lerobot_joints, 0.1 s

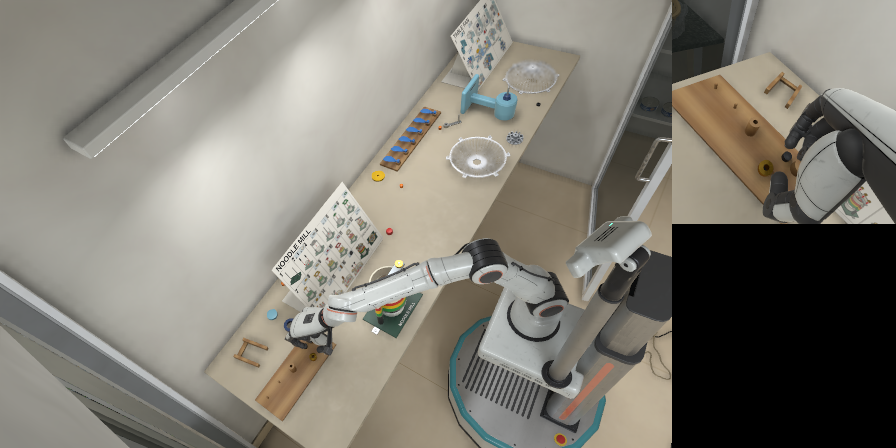R joints -39 31 78 -26 42 27, 651 474 67, -5 12 -99, 97 24 -1, 23, tips 24 35 154, 24 97 156, 9 62 105, -14 57 94, -30 56 85. Torso joints 408. Base. Camera 88 814 1527, 41 -44 -80, -85 -50 -16
{"j1.pos": -39.2, "j2.pos": 30.6, "j3.pos": 78.2, "j4.pos": -26.5, "j5.pos": 42.1, "j6.pos": 26.6, "grip.pos": 17, "thumb_x.pos": 24.0, "thumb_y.pos": 35.4, "thumb_z.pos": 154.5, "index_x.pos": 23.7, "index_y.pos": 97.3, "index_z.pos": 156.4, "middle_x.pos": 8.8, "middle_y.pos": 61.7, "middle_z.pos": 105.2, "ring_x.pos": -13.8, "ring_y.pos": 57.1, "ring_z.pos": 94.0, "little_x.pos": -30.0, "little_y.pos": 55.7, "little_z.pos": 84.9, "t1.pos": 407.5, "forward.pos": 0.0, "left.pos": 0.0, "turn_left.pos": 0.0}

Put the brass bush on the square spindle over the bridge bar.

{"j1.pos": -38.7, "j2.pos": 31.3, "j3.pos": 78.5, "j4.pos": -24.4, "j5.pos": 39.6, "j6.pos": 25.9, "grip.pos": 17, "thumb_x.pos": 24.1, "thumb_y.pos": 35.6, "thumb_z.pos": 154.5, "index_x.pos": 23.2, "index_y.pos": 97.0, "index_z.pos": 156.7, "middle_x.pos": 8.5, "middle_y.pos": 61.3, "middle_z.pos": 104.8, "ring_x.pos": -13.8, "ring_y.pos": 57.1, "ring_z.pos": 94.0, "little_x.pos": -29.6, "little_y.pos": 55.7, "little_z.pos": 85.1, "t1.pos": 407.6, "forward.pos": 0.0, "left.pos": 0.0, "turn_left.pos": 0.0}
